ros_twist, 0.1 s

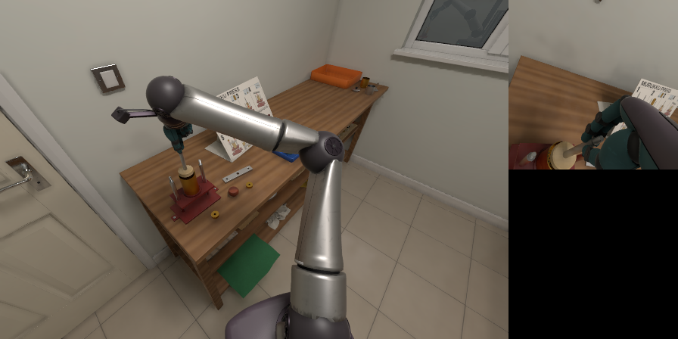R 560 229 276, 2 2 -100, 100 10 2, 2, tips 15 37 124, 24 52 125, 6 55 125, -10 42 56, -22 42 51. Base. Camera 23 133 649, 70 -19 -68, -26 -97 0

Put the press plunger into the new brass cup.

twist: {linear: {x: 0.001, y: 0.000, z: -0.012}, angular: {x: -0.03, y: -0.07, z: 0.00}}
gripper: {position: 0.000}
thumb: {thumb_x: 0.000, thumb_y: 0.000, thumb_z: 0.000}
index: {index_x: 0.000, index_y: 0.000, index_z: 0.000}
middle: {middle_x: 0.000, middle_y: 0.000, middle_z: 0.000}
ring: {ring_x: 0.000, ring_y: 0.000, ring_z: 0.000}
little: {little_x: 0.000, little_y: 0.000, little_z: 0.000}
cmd_vel: {linear: {x: 0.000, y: 0.000}, angular: {z: 0.00}}
